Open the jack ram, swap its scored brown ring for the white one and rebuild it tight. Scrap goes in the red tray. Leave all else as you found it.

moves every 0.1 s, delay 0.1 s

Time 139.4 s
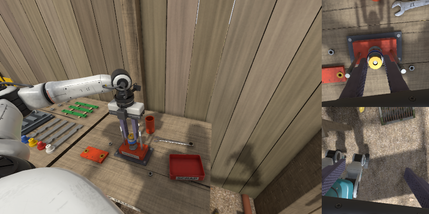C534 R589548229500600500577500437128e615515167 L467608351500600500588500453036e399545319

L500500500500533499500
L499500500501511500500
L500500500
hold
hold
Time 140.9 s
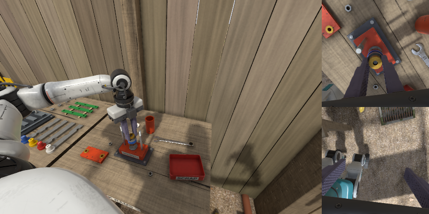C534 R589548229500600500577500437128e615515167 L467608351500600500552500586027e399546319

L500500500500442500500
L500500500499442500500
L500500500499443500500
L500500500499442500500
L500500500499442500500
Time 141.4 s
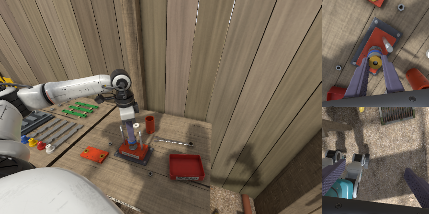C534 R589548229500600500577500437128e615515167 L467608351500600501446500584027e399546319

L500500500499442500500
L500500500499442500500
L500500500500443500500
L500500500500443500500
L500500500500442500500
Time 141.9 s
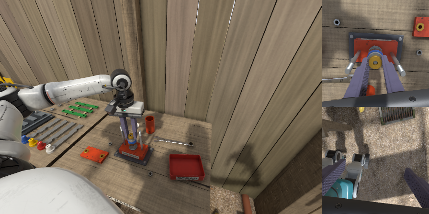C534 R589548229500600500577500437128e615515167 L467608351500600500400500490027e399546319

L500500500500442500500
L500500500500442500500e499498500
L500500500499443500500
L500500500499443500500
L500500500500442500500
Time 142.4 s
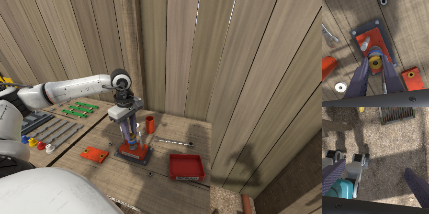C534 R589548229500600500577500437128e615515167 L467608351500600500464500407027e399546319

L500500500500446500510
L500500500499467500509
L500500500499489500500
hold
L500500500500504500500
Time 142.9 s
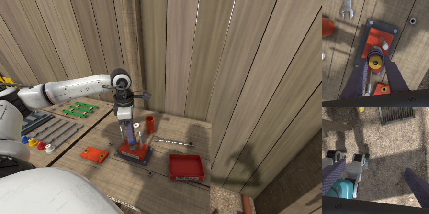C534 R589548229500600500577500437128e615515167 L467608351500600500516500401036e399546319

L500500500500525500500
L500500500501547500500
L500500500501556500500
L500500500500557500500
L500500500500557500500
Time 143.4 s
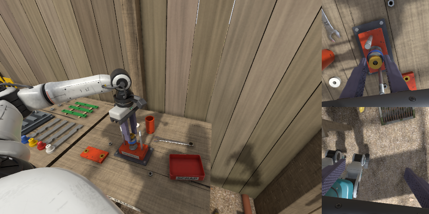C534 R589548229500600500577500437128e615515167 L467608351500600500439500421036e399546319

L500500500500558500500
L500500500500558500500
L500500500500557500500
L500500500500557499500e499496500
L500500500500558499500
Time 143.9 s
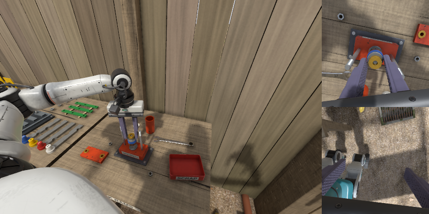C534 R589548229500600500577500437128e615515167 L467608351500600500402500519036e399546319

L500500501501558500500
L500500500500557500500
L500500500500557500500
L500500500500558500500
L500500500500558500500
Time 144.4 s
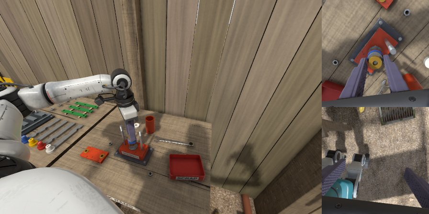C534 R589548229500600500577500437128e615515167 L467608351500600500473500596036e399546319

L500500500500557499500
L500500500500557499500
L500500500500558500500
L500500500500558500500
L500500500500557500500
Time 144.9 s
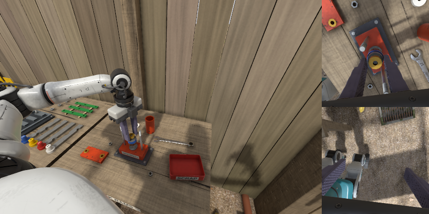C534 R589548229500600500577500437128e615515167 L467608351500600500574500567036e399546319

L500500500500557500500
L500500500500558500500
L500500500501558500500
L500500500501558500500
L500500500500557500500
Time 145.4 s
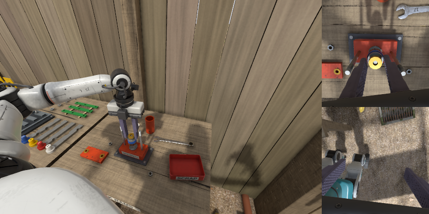C534 R589548229500600500577500437128e615515167 L467608351500600501593500463036e399546319

L500500500500553500464
L500500500500533500500
L500500500500511500500
hold
L500500500500500500500
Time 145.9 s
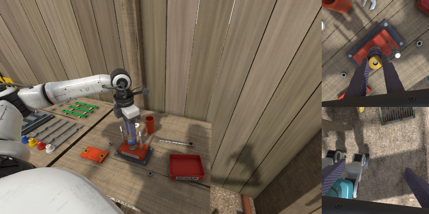C534 R589548229500600500577500437128e615515167 L467608351500600500563500422027e399546319

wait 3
L500500500500475500500
L500500500500451500500e500496501
L500500500500443500500
L500500500500442500500
L500500500499443500500
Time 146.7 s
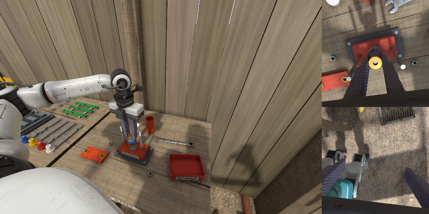C534 R589548229500600500577500437128e615515167 L467608351500600501600500492027e399545319

L500500500499443500500
L500500500500442500500
L500500500500442500500
L500500500499442500500
L500500500500442500500
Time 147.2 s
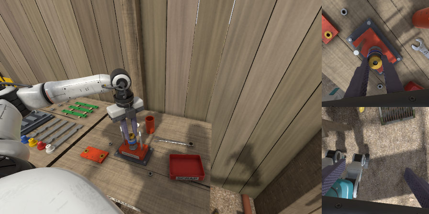C534 R589548229500600500577500437128e615515167 L467608351500600500561500579027e398545319

L500500500500443501500
L500500500499443500500
L500500500500442500500
L500500500500442500500
L500500500499442500500
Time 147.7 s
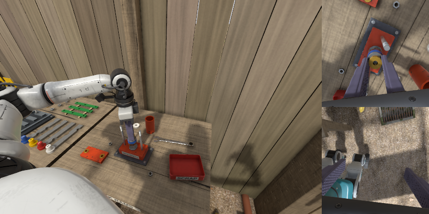C534 R589548229500600500577500437128e615515167 L467608351500600500447500584027e399546319

L500500500499442500500
L500500500500443500500
L500500500500443500500
L500500500500442500500
L500500500500442500500
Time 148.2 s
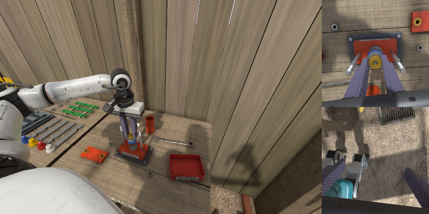C534 R589548229500600500577500437128e615515167 L467607351500600500400500501027e399546319

L500500500500442500500
L500500500500442500500
L500500500500443500500
L500500500500443500500
L500500500499442500500e500497501
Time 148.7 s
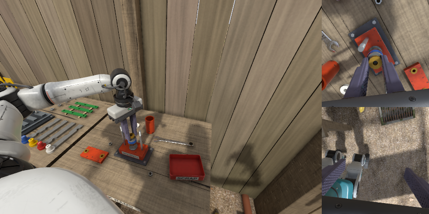C534 R589548229500600500577500437128e615515167 L467607351500600501454500411027e399546319

L500500500499446500510
L500500500500467500509
L500500500500489500500
hold
L500500500500504500500
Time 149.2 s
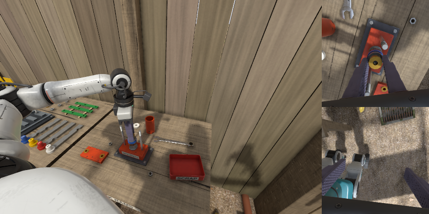C534 R589548229500600500577500437128e615515167 L467607351500600501516501401036e399545319

L500500500500525500500
L500500500500547500500
L500500500500556500500
L500500500500557500500
L500500500500557500500
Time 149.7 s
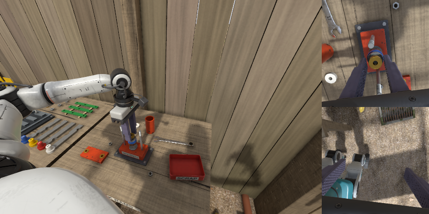C534 R589548229500600500577500437128e615515167 L467607351500600500448500415036e399546319

L500500500500558500500
L500500500500558500500
L500500500500557500500
L500500500500557499500
L500500500500558499500
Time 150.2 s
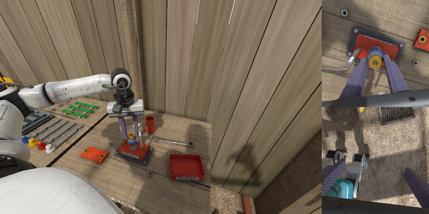C534 R589548229500600500577500437128e615515167 L467607351500600500400500508036e399546319

L500500501501558500500
L500500500501558500500
L500500500500557500500
L500500500500557500500
L500501500500558500500
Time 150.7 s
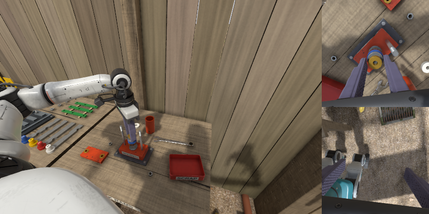C534 R589548229500600500577500437128e615515167 L467607351500600500463500593036e399546319

L500500500500558500500
L500500500500557500500
L500500500500557500500
L500500500500558500500
L500500500500558500500
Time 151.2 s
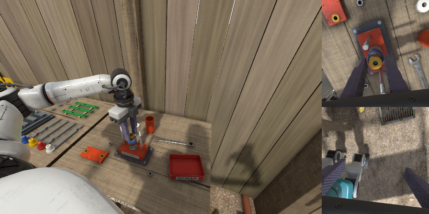C534 R589548229500600500577500437128e615515167 L467607351500600501566500575036e399546319

L500500500500557500500e499498500
L500500500500557500500
L500500500500558500500
L500500500500558500500
L500500500500557500500
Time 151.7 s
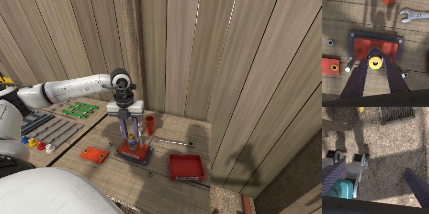C534 R589548229500600500577500437128e615515167 L467607351500600500596500474036e399546319

L500500500500553500464
L500500500500533500500
L500500500500511500500
L500500500500502500500
hold
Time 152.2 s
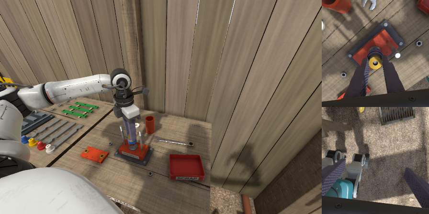C534 R589548229500600500577500437128e615515167 L467607351500600500563500422027e399546319

hold
L500500500500475500500
L500500500500450500500
L500500500500443501500
L500500500500443501500
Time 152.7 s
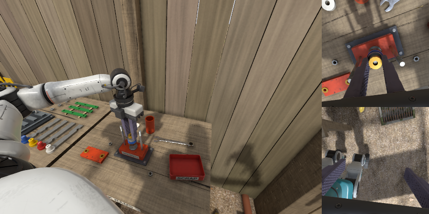C534 R589548229500600500577500437128e615515167 L467607351500600500596500470027e399546319

L500500500500443500500
L500500500500442500500
L500500500500442500500
L500500500500443500500e499498500
L500500500499443500500
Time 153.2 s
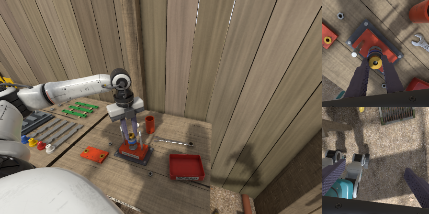C534 R589548229500600500577500437128e615515167 L467607351500600501569500572027e399546319

L500500500499442500500
L500500500500442500500
L500500500500442500500
L500500500499442500500
L500500500499442500500
